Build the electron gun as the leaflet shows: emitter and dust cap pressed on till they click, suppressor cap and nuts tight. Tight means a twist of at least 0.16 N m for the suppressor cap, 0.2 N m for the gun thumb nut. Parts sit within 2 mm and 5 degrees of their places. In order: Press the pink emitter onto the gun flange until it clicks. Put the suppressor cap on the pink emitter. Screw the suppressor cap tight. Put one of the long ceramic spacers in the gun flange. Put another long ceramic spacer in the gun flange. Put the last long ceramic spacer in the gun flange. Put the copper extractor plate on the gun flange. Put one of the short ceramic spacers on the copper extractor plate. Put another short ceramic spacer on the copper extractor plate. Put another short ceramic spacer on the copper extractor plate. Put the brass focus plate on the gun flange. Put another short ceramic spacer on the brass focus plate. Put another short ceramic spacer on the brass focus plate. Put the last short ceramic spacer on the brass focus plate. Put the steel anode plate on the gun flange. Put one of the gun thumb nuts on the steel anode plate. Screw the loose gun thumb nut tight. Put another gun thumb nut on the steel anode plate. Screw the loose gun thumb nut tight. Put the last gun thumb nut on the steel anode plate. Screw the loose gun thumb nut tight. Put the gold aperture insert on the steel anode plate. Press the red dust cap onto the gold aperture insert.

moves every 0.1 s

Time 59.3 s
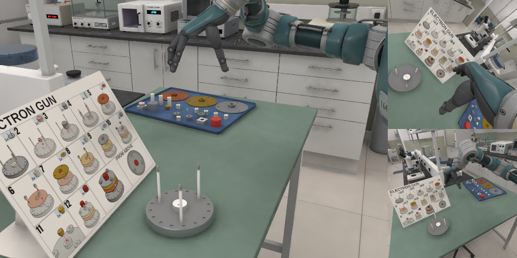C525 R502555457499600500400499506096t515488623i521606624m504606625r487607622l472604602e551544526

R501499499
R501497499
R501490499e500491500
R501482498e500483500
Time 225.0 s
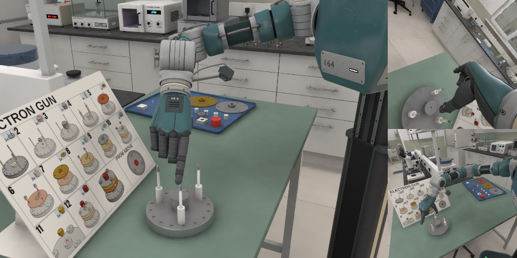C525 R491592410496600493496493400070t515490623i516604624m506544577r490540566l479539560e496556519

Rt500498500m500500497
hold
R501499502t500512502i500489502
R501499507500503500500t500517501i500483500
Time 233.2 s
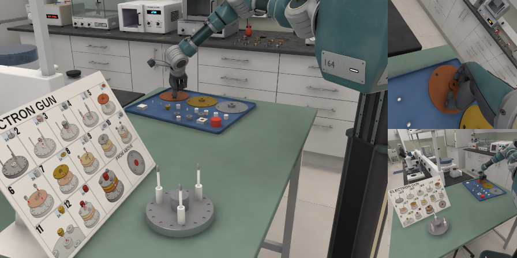C525 R480632625499600500498500600021t516521606i517572607m506544574r490540566l478539560e546531590

hold
R501504498i501496501
Ri500496500
Ri500496501
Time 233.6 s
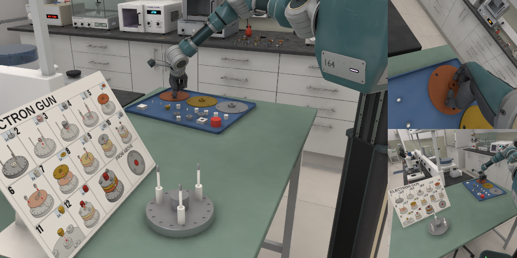C525 R480632625499600500499500600015t517526606i518567607m506544574r490540566l478539560e546531590

Rt500502501i500496501
Rt501503501i500501501
Rt501504501
hold
R501504498500500499500t500504501
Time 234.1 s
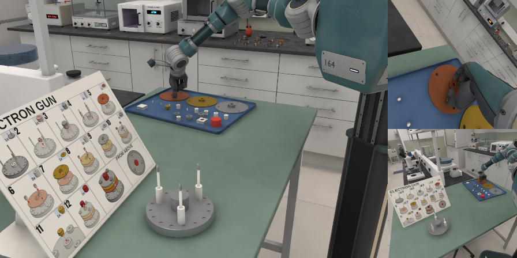C525 R480632625499600500499500600012t517528606i518567607m506544574r490540566l478539560e546531590

Rt500499500
Rt500504499i500495499m500500499r500500499l501500499
Rt501509497i501490497m500500497r500500497l501500497
Rt502513495i502488495
Rm500500497r500500497
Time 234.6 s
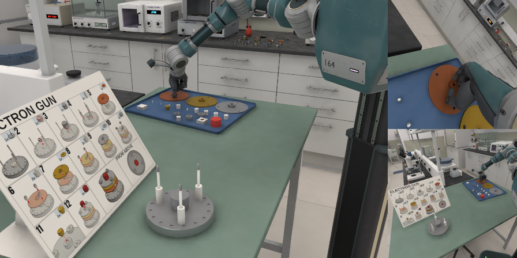C525 R480632625500600500499500600011t517529606i518565606m506544572r490540564l479539557e545531590

Rt502513495m500500497r500500497l501500497
Ri502489496m500500497
R501503499m500500497r500500497
Rm500500497r500501497l500500498
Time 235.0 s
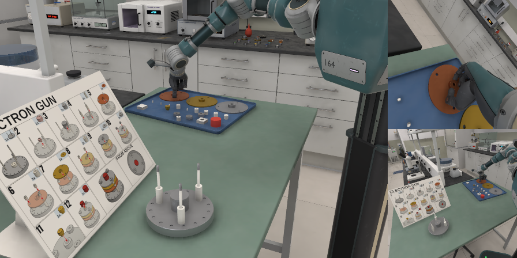C525 R480632625500600500499500600011t517529606i518565607m506544568r490540561l479539555e545531590

R501498499500500500500
R501495499m500500497r500501497l500501498
R501491499
R501486498t502514494i502487494m500501497r500501498
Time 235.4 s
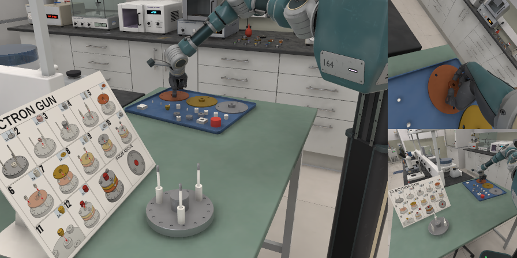C525 R480631625500600500499500600010t517529607i518564607m506544565r490541557l479540552e546530590

R502478498
R502468499t502515493r499501499l500501499
R501462500
R501461499
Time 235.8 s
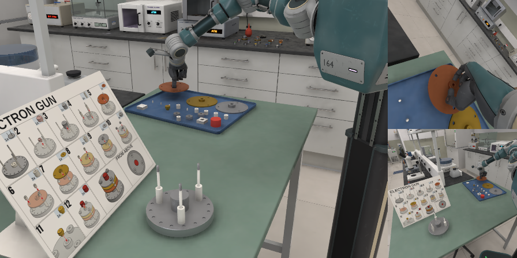C525 R480619625500600500499500600011t517529607i518564608m506545563r490542556l478541551e552525592

R501462495
R502463490
R502467483
R502471476
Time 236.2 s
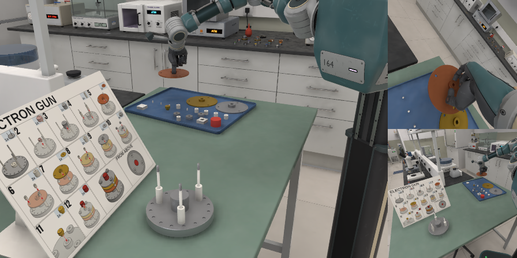C525 R480604621500600500499500600010t517529607i518564608m506545563r490542556l478541551e558520593

R502478471500497500500
R502484469500492500500
R503490467500488499500e507497501
R503493465500486500500e507498501
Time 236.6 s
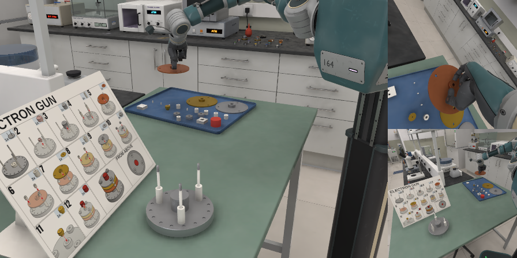C525 R481597608500600501488499599010t517529607i518564608m506545563r490542556l478541551e562517593

R503496463499487500500e505500501
R503497462499489500500
R503498462500491500500
R503499462500491500500
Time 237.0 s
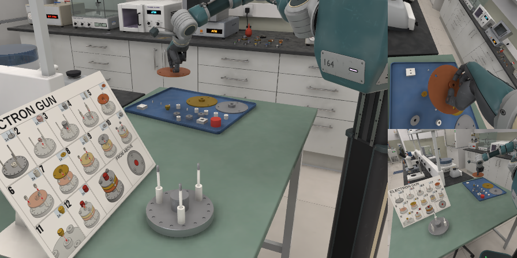C525 R482596592500600500471500596010t517529607i518564608m506545563r490542556l478541551e563517594

R503499462499491500500
R503498462500491500500
R503498462500491500500
R503499462500491500500
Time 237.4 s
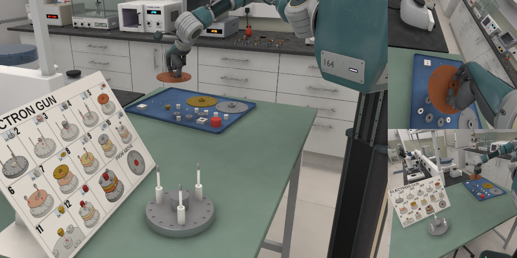C525 R482596575500600500458500591010t517529607i518564608m506545563r490542556l478541551e560519593

R503498463500491500500
R503499462499491500500
R503498462499491500500
R504498462500491500500
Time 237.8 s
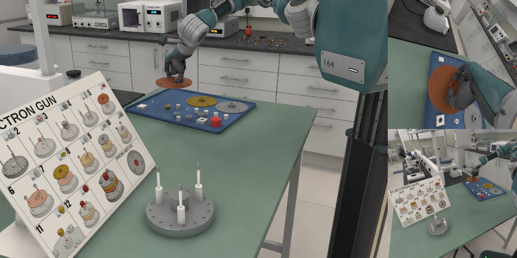C525 R483596559500600500446500584010t517529607i518564608m506545563r490542556l478541551e555522592

R504499462500491500500
R503499462500491500500
R503498463500491499500
R503498463500491500500
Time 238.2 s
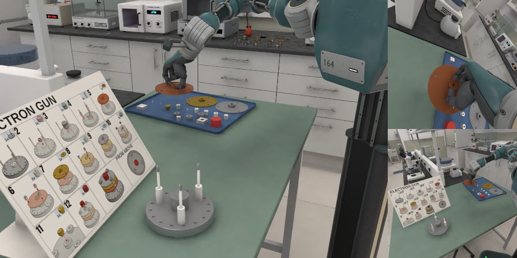C525 R484596543500600500435500576010t517529607i518564608m506545563r490542556l478541551e546528590

R504498462499491500500
R504498462499491500500
R504498463500492500500
R503499463500492500500
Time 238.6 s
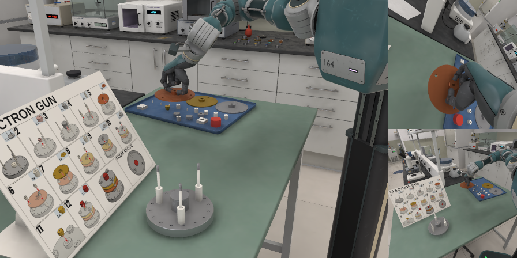C525 R485596527500600500426500567010t517529607i518564608m506545563r490542556l478541551e536536585

R503498462500491500500
R504498462500491500500
R504498462500491500500e477516481
R504499463500491500500e478515480
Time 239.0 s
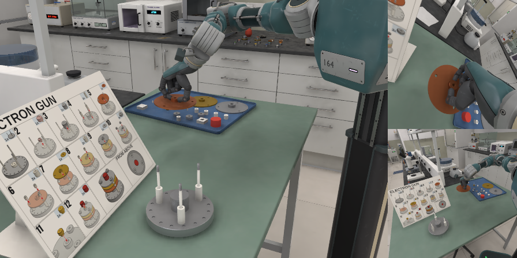C525 R486596510500600500417500556010t517529607i518564608m506545563r490542556l478541551e525545577

R503498463500491500500e478514477
R504498462499491500500
R504498462499491500500
R504499463500491500500
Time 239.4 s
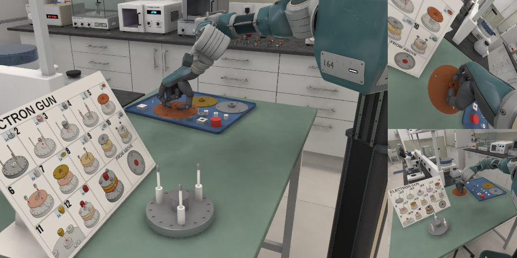C525 R486596494500600500410500544010t517529607i518564608m506545563r490542556l478541551e515552565

R503498463500491500500
R503498463500491501500
R504498462500491501500
R504498462499491500500e486505471
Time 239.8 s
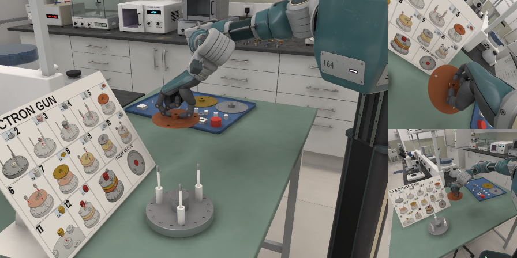C525 R487596477500600500405500531010t517529607i518564608m506545563r490542556l478541551e507558551

R503498471499493500500
R502498487
hold
R502498501
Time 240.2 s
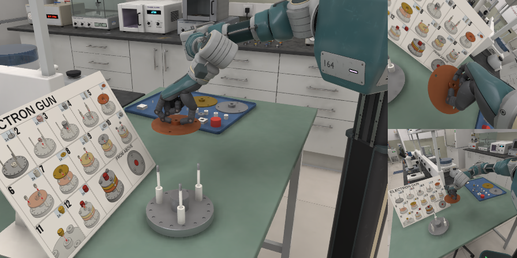C525 R487596470500600500403500525010t517529607i518564608m506545563r490542556l478541551e504559546

hold
hold
R503498483500496500500e493493488
R504498468500492500500e488492475
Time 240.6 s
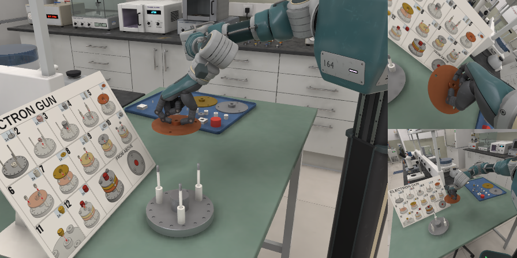C525 R488596468500600499403500523010t517529607i518564608m506545563r490542556l478541551e503558544

R503497461500491500500e489498470
R503498462500491500500e492502470
R504498463500491501500e493502470
R504498463500491501500e494501470
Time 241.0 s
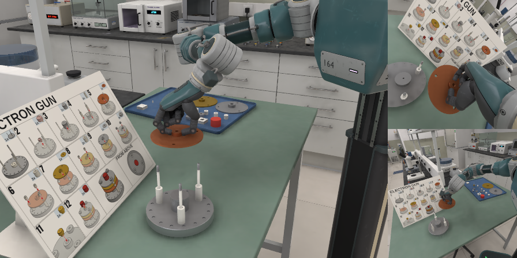C525 R488596451500600500400500510010t517529607i518564608m506545563r490542556l478541551e498558530

R504498463500491500500e495500472
R503497463499491500500t503515492i502488495r500501499l500501500e496499473
R503498464499491500500e497499475
R504498467500490500500e498498477
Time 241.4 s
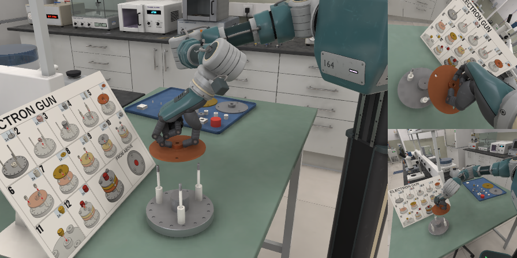C525 R489596435500600500400500496010t517529607i517564608m506545563r490543556l478542551e497558517

R504499471500491501500e499499480
R503500475499494501500e500500483
R502504481499497500500e501502487
R502507487
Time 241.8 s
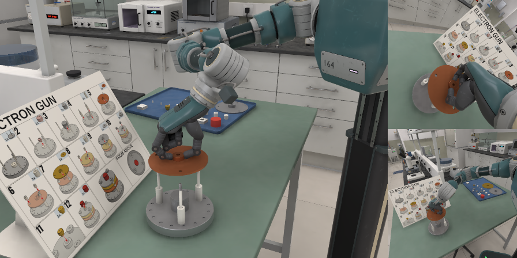C525 R490598424500600500401500486010t517529607i517564608m506545563r490543556l478542551e496558509

R502505494
hold
hold
hold
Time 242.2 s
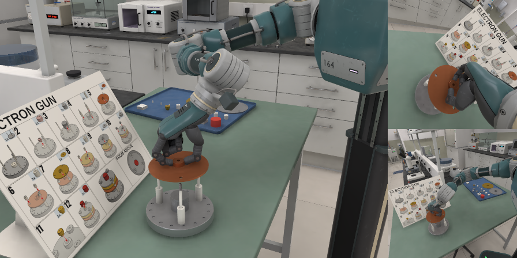C525 R490599422500600500401500486010t517529607i517564608m506545563r490543556l478542551e497559507

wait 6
R502498500
hold
hold
hold
R502499500
R502502499
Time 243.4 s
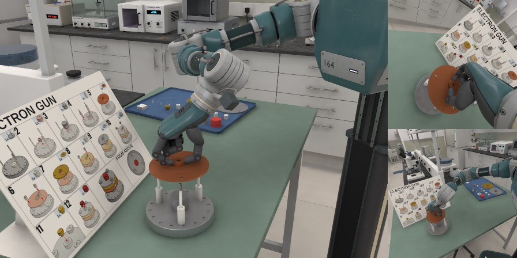C525 R490600422500600500401500486010t517529607i517564608m506545563r490543556l478542551e497559507

R501503499500501500500
R501504499
R501504500
R502504500
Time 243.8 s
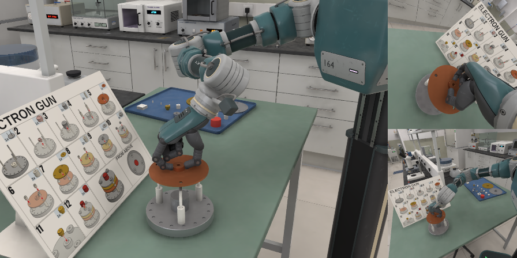C525 R490602422500600500401500487010t517529607i517564608m506545563r490543556l478542551e497561507

R502503500
R502504500
R502502499
hold
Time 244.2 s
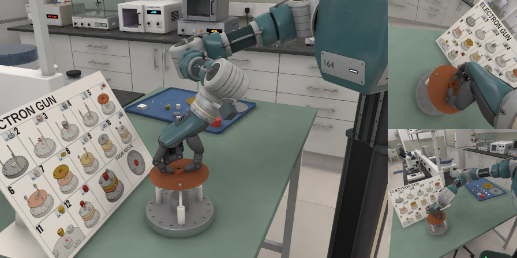C525 R490604422500600500401500487010t518529607i517564608m506545563r490543556l478542551e498562507

hold
R501498500
hold
R502502500
R502509500
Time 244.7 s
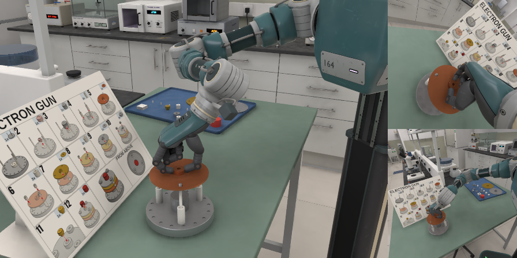C525 R490605422500600500401500487010t518529607i517564608m506545563r490543556l478542551e498562508

R501514499
R501516499
R502515499e502505501
R502514500e502505501
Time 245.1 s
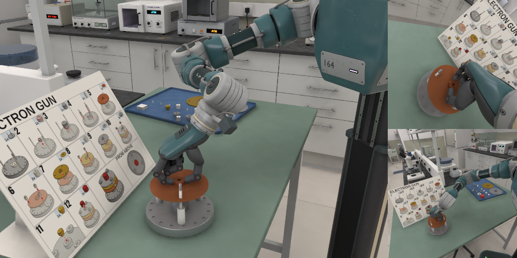C525 R490612422500600500401500487010t518530607i517564608m506545563r490543556l478542551e499565508

R502510500t501514493i503487493e501504501
R501504500e500501500
hold
hold
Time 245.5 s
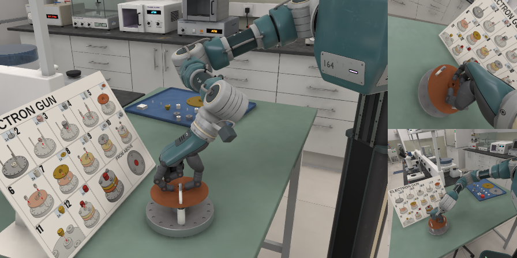C525 R490615422500600500401500487010t518530607i518565609m506545563r490543556l478542551e499566508

R502498499
R502500499
R502501499
R502502499
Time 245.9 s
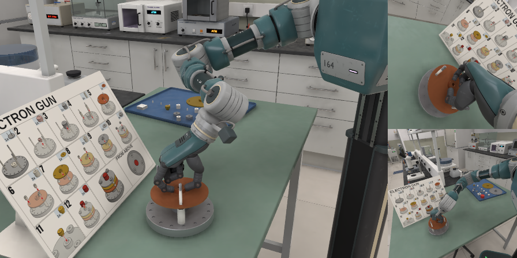C525 R490616422500600500401500487010t518530607i519565609m506545563r490543556l478542551e499567508

R502502499
hold
R501498500
hold
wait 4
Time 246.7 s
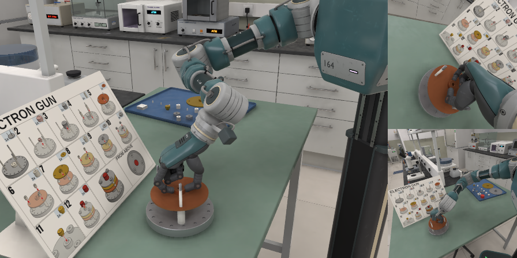C525 R490616422500600500401500487010t518530607i518565609m506545563r490543556l478542551e499567508

R502499499t500511495i501490495
Rt500504498i500496498
Rt500499500i500501500
Rt500498500
Rt500497500i500502500
Rt500497501i500502500
R501499500t500495500i500505499m500500502r500499501l500499501
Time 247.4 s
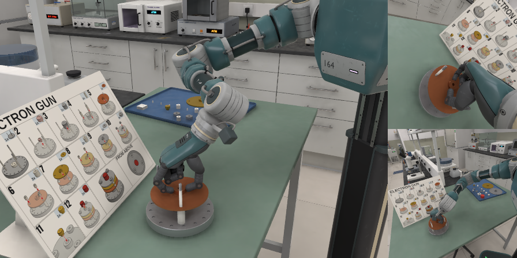C525 R490616422500600500401500487014t518527607i518567609m506545563r490543556l478542551e499567508

Rt499496500i499504499m500499506r500499502l500500503
Rt499498499r500498506l500499504
R501497500i499500499m500500506r500499504l501498506
R501488500m500500506
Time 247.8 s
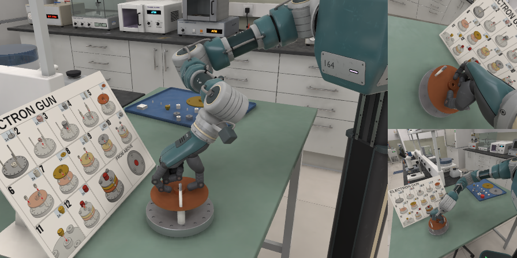C525 R490616422500600500401500487019t517523607i517571608m506544569r490541560l478541555e499567508

R502477500r500498503l501499502
R502466499r500498503l500500502
R502461499r500499503
R501462499m500500501r500500502e494481496
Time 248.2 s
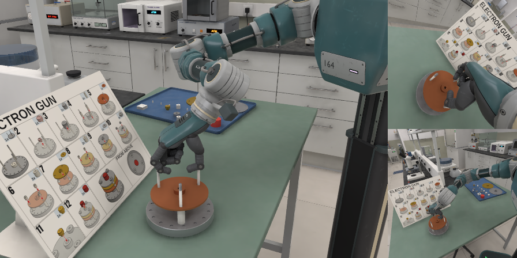C525 R490602422500600499401500487019t517524607i517571607m506544574r490539564l478539558e498562507

R501469499l501500501e495483497
R501478500r500501502
R502487500
R501494500
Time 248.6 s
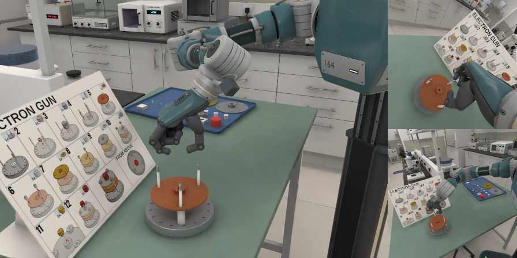C525 R490592422500600500401500487019t517524607i517571607m506544574r490540566l479539559e496556506

R501498499
hold
hold
Ri500500501
Rt500496507i498506509
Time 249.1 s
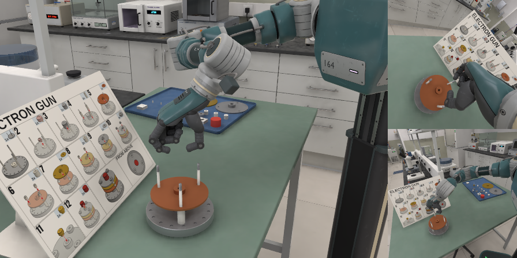C525 R490592422500600500401500487019t517524607i517571608m506544574r490540566l479540559e496556506

Rt501485515i497518516
Rt501473517i498529515
Rt498469510i500524508
Rt498478502
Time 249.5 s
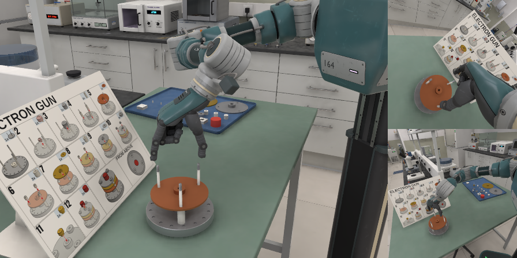C525 R490592422500600500401500487063t517494624i514601625m506544574r490540566l479540559e496556506

Rt497489499i501506499
hold
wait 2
R501500505500498500500t500505501i500494501
R501500513500496501500t500511501i500489501
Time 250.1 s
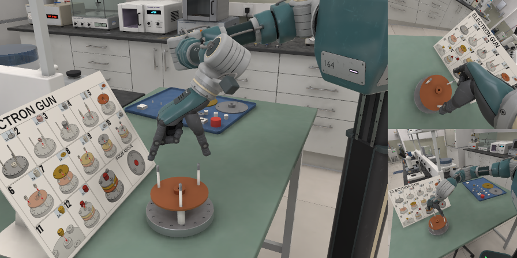C525 R490592423500600500401500486070t515489623i515604624m506544574r490540566l479540559e496556507

R501499526500492501500t500516501i500488501
R500499537500489500500t500513500i500488500
R499499546500486500500t500512500i500487500e506493561
R500499551500484500500t500513500i500487500e512490570
